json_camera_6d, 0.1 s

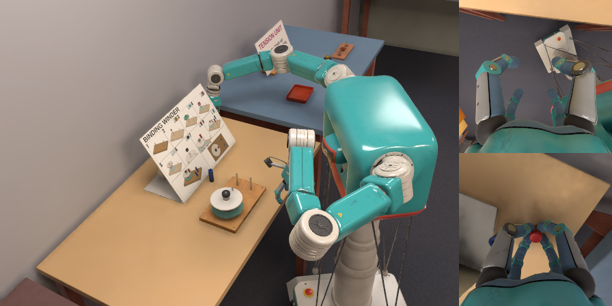R -91 -151 2108, -16 82 55, 79 -23 57, 13, tips 0 -12 123, 13 0 124, 0 15 123, -13 0 124. L 192 131 1426, -1 76 65, -36 -61 71, 69, tips 0 41 123, 41 0 123, 0 -41 123, -41 0 123. Base. Camera 1216, -7 -78 -62
{"right": {"position": [-0.091, -0.151, 2.108], "rotation": [-0.593, -0.522, 0.614, 0.790, -0.230, 0.568], "gripper": 0.013, "thumb": [0.000, -0.012, 0.123], "index": [0.013, 0.000, 0.124], "middle": [0.000, 0.015, 0.123], "ring": [-0.013, 0.000, 0.124]}, "left": {"position": [0.192, 0.131, 1.426], "rotation": [-0.932, 0.231, -0.280, -0.363, -0.606, 0.708], "gripper": 0.069, "thumb": [0.000, 0.041, 0.123], "index": [0.041, 0.000, 0.123], "middle": [0.000, -0.041, 0.123], "ring": [-0.041, 0.000, 0.123]}, "base": [0.000, 0.000, 0.000]}

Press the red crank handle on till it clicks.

{"right": {"position": [-0.091, -0.151, 2.108], "rotation": [-0.592, -0.522, 0.613, 0.790, -0.229, 0.568], "gripper": 0.000, "thumb": [0.000, 0.001, 0.116], "index": [-0.007, 0.000, 0.112], "middle": [0.000, -0.005, 0.112], "ring": [0.006, 0.000, 0.112]}, "left": {"position": [0.192, 0.131, 1.426], "rotation": [-0.932, 0.231, -0.281, -0.363, -0.606, 0.708], "gripper": 0.070, "thumb": [0.000, 0.042, 0.123], "index": [0.041, 0.000, 0.123], "middle": [0.000, -0.042, 0.123], "ring": [-0.041, 0.000, 0.123]}, "base": [0.000, 0.000, 0.000]}
